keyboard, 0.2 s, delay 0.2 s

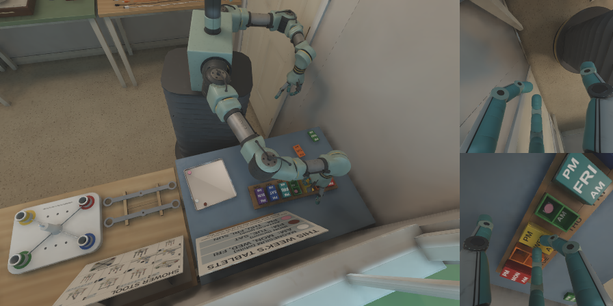R 438 898 326, -1 100 1, -26 -1 97, 62, tips 0 -85 146, 12 9 148, -14 9 148. L 399 861 858, 0 100 0, -88 0 -47, 61, tips 0 85 146, 13 -8 146, -14 -7 146. Base. Camera 959, 7 88 47, 100 -7 0

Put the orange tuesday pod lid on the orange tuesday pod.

R> x1
